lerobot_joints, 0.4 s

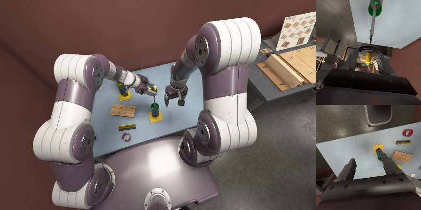R joints 5 -1 33 120 0 28 -5, 330 -215 392, 0 0 -100, 0 100 0, 76. L joints -23 35 23 87 -109 -43 52, 448 -130 381, -3 -68 -73, 100 -4 0, 57. Torso joints 880. Base. Camera 6 -22 998, 47 -15 -87, -30 -95 0
{"right_j1.pos": 5.3, "right_j2.pos": -1.3, "right_j3.pos": 33.2, "right_j4.pos": 119.8, "right_j5.pos": -0.4, "right_j6.pos": 27.9, "right_j7.pos": -4.7, "right_grip.pos": 80, "left_j1.pos": -22.9, "left_j2.pos": 35.0, "left_j3.pos": 23.0, "left_j4.pos": 87.3, "left_j5.pos": -109.2, "left_j6.pos": -42.6, "left_j7.pos": 52.3, "left_grip.pos": 60, "t1.pos": 879.6, "forward.pos": 0.0, "left.pos": 0.0, "turn_left.pos": 0.0}

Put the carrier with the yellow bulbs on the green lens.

{"right_j1.pos": 5.4, "right_j2.pos": -1.4, "right_j3.pos": 33.2, "right_j4.pos": 119.9, "right_j5.pos": -0.2, "right_j6.pos": 27.9, "right_j7.pos": -5.0, "right_grip.pos": 80, "left_j1.pos": -24.1, "left_j2.pos": 36.6, "left_j3.pos": 22.6, "left_j4.pos": 85.5, "left_j5.pos": -109.6, "left_j6.pos": -43.5, "left_j7.pos": 51.7, "left_grip.pos": 50, "t1.pos": 879.6, "forward.pos": 0.0, "left.pos": 0.0, "turn_left.pos": 0.0}
